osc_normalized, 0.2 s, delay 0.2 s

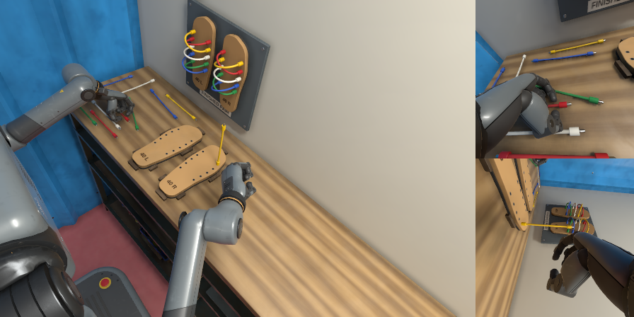R 580 -141 137, 87 -2 -49, 19 93 30, 8, tips 17 29 107, 25 64 109, 6 44 75, -13 40 67. L 462 398 -1, 3 -34 -94, -90 -42 13, 8, tips 18 -29 107, 25 -63 108, 6 -44 75, -13 -40 67. Base. Camera 166 -424 779, 51 42 -75, 75 -65 15

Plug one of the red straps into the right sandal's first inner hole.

[0.000, 0.000, 0.000, 0.000, 0.000, 0.000, 0.82, 0.000, 0.000, 0.000, 0.000, 0.000, 0.000, 0.000, 0.000, 0.000, 0.000, 0.000, 0.000, 0.002, 0.000, -0.003, 0.000, 0.000, 0.000, 0.83, 0.000, 0.000, 0.000, 0.000, 0.000, 0.000, 0.000, 0.000, 0.000, 0.000, 0.000, 0.000, 0.000, 0.000, 0.000]
